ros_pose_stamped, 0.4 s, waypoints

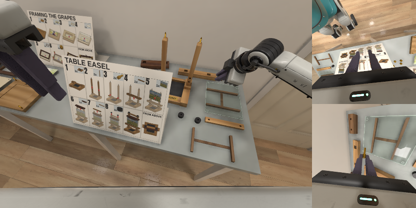R 611 -307 120, 56 0 -83, -79 29 -53, 13. L 339 239 323, 0 0 -100, 30 95 0, 34. Base. Head 0 54. Camera 143 0 541, 59 0 -81, 0 -100 0
right_pose: {position: {x: 0.6111, y: -0.3067, z: 0.1203}, orientation: {x: -0.569, y: 0.769, z: -0.173, w: 0.234}}
right_gripper: {position: 0.0125}
left_pose: {position: {x: 0.3388, y: 0.2390, z: 0.3225}, orientation: {x: 0.151, y: 0.989, z: -0.001, w: 0.001}}
left_gripper: {position: 0.0343}
base: {forward: 0.0000, left: 0.0000, turn_left: 0.000}
head: {pan: -0.004, tilt: 0.940}

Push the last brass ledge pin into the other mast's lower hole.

right_pose: {position: {x: 0.5797, y: -0.2698, z: 0.1168}, orientation: {x: -0.718, y: 0.643, z: -0.217, w: 0.152}}
right_gripper: {position: 0.0000}
left_pose: {position: {x: 0.3387, y: 0.2390, z: 0.3226}, orientation: {x: 0.151, y: 0.989, z: -0.002, w: 0.001}}
